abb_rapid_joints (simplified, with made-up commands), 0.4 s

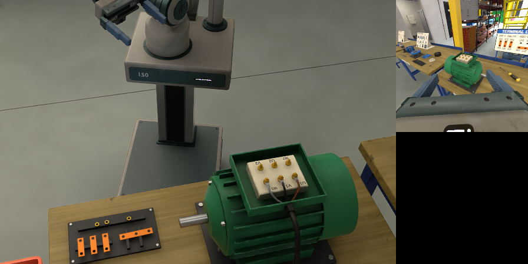R joints 33 -9 -9 139 73 84 50, 382 -7 451, 56 79 -26, 81 -58 -1, 110. Torso joints 551. Camera 1323 197 1128, -67 -4 -74, -9 100 3
MoveAbsJ [33.3,-9.4,-8.6,139.4,73.4,84.3,50.3], v10, fine, tool0;
g_MoveTo 110.0;
Set_torso [551.2];

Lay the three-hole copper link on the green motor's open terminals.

MoveAbsJ [32.6,-7.0,-8.0,139.0,74.7,83.1,48.6], v30, fine, tool0;
